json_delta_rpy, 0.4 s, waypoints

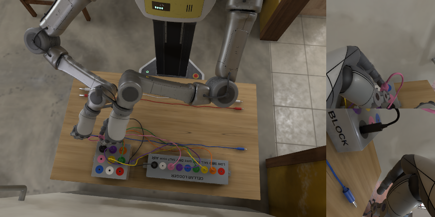R 572 -370 85, 2 -68 -74, 100 3 0, 9, tips 16 33 134, 17 68 135, 7 47 80, -11 43 71. L 613 -214 240, 10 -55 -83, -98 -18 0, 2, tips 17 -38 134, 17 -64 135, 7 -48 68, -11 -47 60. Base. Camera 748 27 1045, -31 -4 -95, -10 99 -1

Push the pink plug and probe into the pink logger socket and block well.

{"right": {"position": {"x": 0.0, "y": 0.0, "z": 0.1}, "grip": 0.09, "thumb": {"thumb_x": -0.3, "thumb_y": -0.7, "thumb_z": 0.2}, "index": {"index_x": -0.1, "index_y": -0.3, "index_z": 0.0}, "middle": {"middle_x": -0.1, "middle_y": 0.1, "middle_z": 0.2}, "ring": {"ring_x": 0.0, "ring_y": -0.1, "ring_z": -0.6}}, "left": {"position": {"x": 61.4, "y": -36.1, "z": -36.8}, "rotation": {"roll": -0.4, "pitch": -0.2, "yaw": 0.1}, "grip": 0.00, "thumb": {"thumb_x": 0.0, "thumb_y": -13.4, "thumb_z": -4.6}, "index": {"index_x": 2.0, "index_y": 13.0, "index_z": -4.3}, "middle": {"middle_x": -0.1, "middle_y": 0.0, "middle_z": 0.0}, "ring": {"ring_x": 0.0, "ring_y": 0.0, "ring_z": -0.1}}}
